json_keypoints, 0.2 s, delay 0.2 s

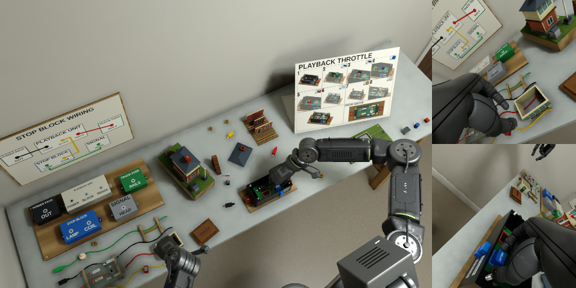R 478 -191 900, 0 1 -100, 21 98 1, 16, tips 12 19 104, 13 60 106, 5 36 62, -8 34 55, -18 33 50. L 503 261 1001, -3 1 -100, -100 0 3, 8, tips 13 -25 105, 13 -54 106, 6 -37 63, -9 -34 55, -18 -32 50. Base. Camera 187 369 2256, 37 -32 -87, -63 -78 2
{"right": {"points": [478.8, -193.0, 1020.2, 474.4, -208.9, 900.0, 482.1, -173.6, 900.5], "thumb": [12.0, 19.2, 104.5], "index": [12.8, 59.8, 105.7], "middle": [4.9, 36.0, 62.1], "ring": [-8.2, 33.8, 55.1], "little": [-18.3, 32.6, 49.9]}, "left": {"points": [505.8, 259.8, 1120.6, 488.7, 261.2, 1001.0, 516.5, 261.1, 1000.3], "thumb": [12.7, -24.9, 104.8], "index": [12.6, -53.7, 105.7], "middle": [5.5, -36.8, 62.6], "ring": [-8.6, -33.5, 55.1], "little": [-17.9, -32.3, 50.0]}, "base": [0.0, 0.0, 0.000]}

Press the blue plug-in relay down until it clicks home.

{"right": {"points": [478.8, -194.4, 1033.2, 474.5, -210.5, 913.0, 482.0, -174.8, 913.5], "thumb": [12.2, 18.9, 104.5], "index": [12.6, 59.4, 105.6], "middle": [4.9, 36.2, 62.4], "ring": [-8.2, 33.8, 55.3], "little": [-17.9, 32.5, 49.4]}, "left": {"points": [505.7, 259.9, 1120.6, 488.8, 261.2, 1001.0, 516.4, 261.1, 1000.3], "thumb": [12.8, -25.0, 104.7], "index": [12.4, -53.4, 105.6], "ring": [-8.7, -33.9, 55.0], "little": [-17.7, -32.2, 50.0]}, "base": [0.2, -0.1, 0.000]}
